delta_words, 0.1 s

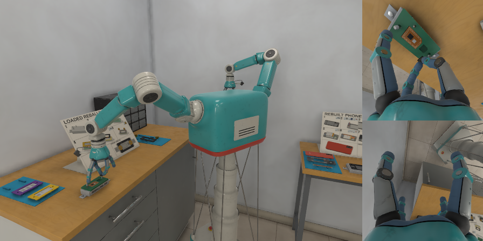R 358 274 1661, 0 100 0, -82 0 -58, 126, tips 0 -73 123, 72 0 123, 0 72 123, -72 0 123. L -359 473 893, 0 100 -1, -90 1 43, 2, tips 0 7 123, 75 0 122, 0 -9 123, -75 0 121. Base. Camera 536, 0 26 97, 100 2 0

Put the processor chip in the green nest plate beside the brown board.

R right 0i500500500 L left 2 down 2 tipaway 0 close 2t500490494i500500500m500514491r500500500 B500500500
